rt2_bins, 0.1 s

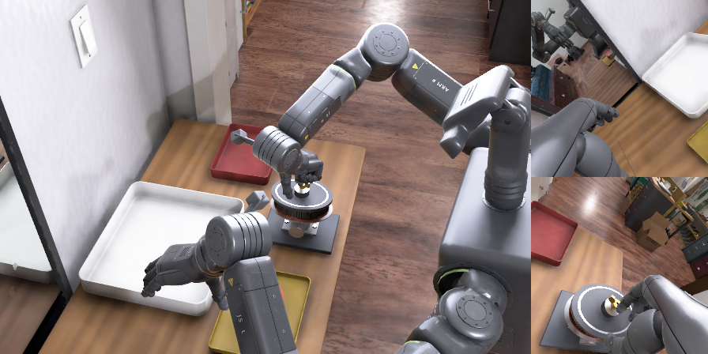R 465 -89 178, 0 0 -100, -13 -99 0, 19, tips 15 24 124, 15 71 125, 6 44 74, -10 40 66, -22 39 60. L 474 335 313, 0 0 -100, -100 0 0, 96, tips 15 12 123, 21 -106 124, 4 -106 125, -13 -107 122, -28 -104 102. Base. Camera 94 845 1153, 31 -66 -68, -91 -42 -1

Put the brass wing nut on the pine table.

0 127 119 125 128 128 128 217 128 129 128 128 128 128 128 128 128 128 128 128 128 128 128 128 128 128 128 128 128 0 128 128 128 128 128 128 128 128 128 128 128 128 128 128 128 128 128 128
